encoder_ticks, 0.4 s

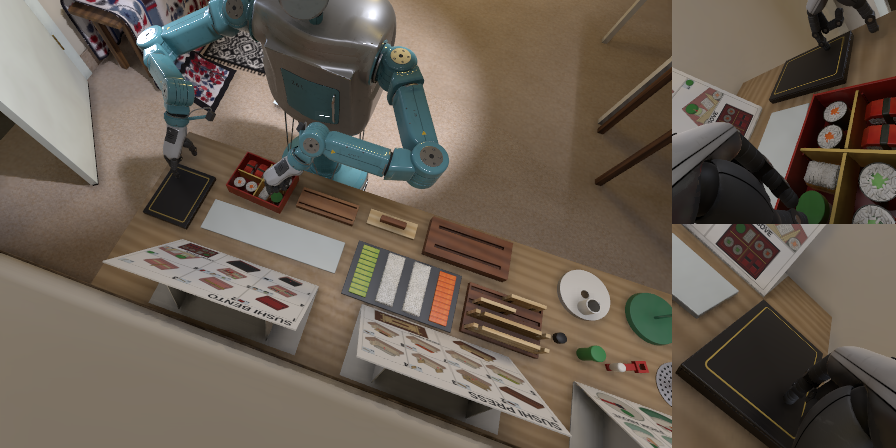R joints 59 58 -45 127 43 -84 54, 526 -255 29, 1 0 -100, 100 1 1, 53, tips 15 0 125, 14 92 125, 6 43 74. L joints 102 39 -86 123 62 -67 48, 496 60 75, 0 1 -100, -77 64 0, 0, tips 15 -36 125, 16 -57 125, 6 -44 74. Torso joints 171. Base. Camera 890 351 969, -37 -10 -92, -40 91 7
2723,2706,1531,3489,2536,1093,2664,53,15,0,125,14,92,125,6,43,74,3207,2496,1070,3444,2755,1284,2597,0,15,-36,125,16,-57,125,6,-44,74,171,0,0,2048

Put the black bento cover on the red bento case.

2760,2700,1550,3495,2578,1047,2661,52,15,0,125,15,92,125,6,43,74,3208,2496,1070,3444,2755,1284,2597,0,15,-36,125,16,-58,126,6,-44,74,171,0,0,2048
